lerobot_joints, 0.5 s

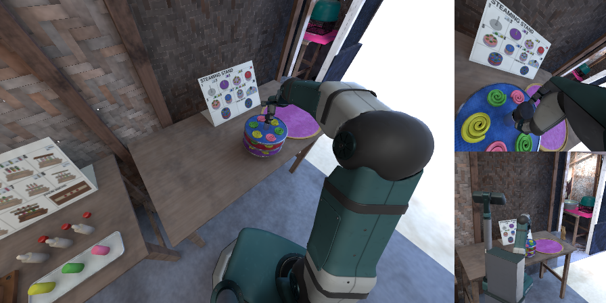R joints -23 24 91 28 0, 629 256 221, 0 0 -100, 92 39 0, 26, tips 17 18 125, 14 72 126, 6 45 70. Torso joints 565. Base. Head 24 53. Camera 8 204 709, 55 25 -80, 41 -91 0
{"j1.pos": -22.8, "j2.pos": 23.9, "j3.pos": 90.6, "j4.pos": 28.4, "j5.pos": -0.2, "grip.pos": 27, "thumb_x.pos": 17.4, "thumb_y.pos": 18.0, "thumb_z.pos": 124.8, "index_x.pos": 14.1, "index_y.pos": 72.3, "index_z.pos": 125.7, "middle_x.pos": 6.3, "middle_y.pos": 44.7, "middle_z.pos": 69.6, "t1.pos": 564.7, "forward.pos": 0.0, "left.pos": 0.0, "turn_left.pos": 0.0, "pan.pos": 24.2, "tilt.pos": 52.8}

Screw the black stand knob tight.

{"j1.pos": -22.7, "j2.pos": 24.0, "j3.pos": 90.5, "j4.pos": 28.5, "j5.pos": -0.2, "grip.pos": 14, "thumb_x.pos": -3.5, "thumb_y.pos": 27.1, "thumb_z.pos": 125.0, "index_x.pos": 34.3, "index_y.pos": 63.2, "index_z.pos": 125.4, "middle_x.pos": 6.2, "middle_y.pos": 44.8, "middle_z.pos": 68.9, "t1.pos": 564.7, "forward.pos": -0.2, "left.pos": 0.0, "turn_left.pos": 0.0, "pan.pos": 24.2, "tilt.pos": 52.8}
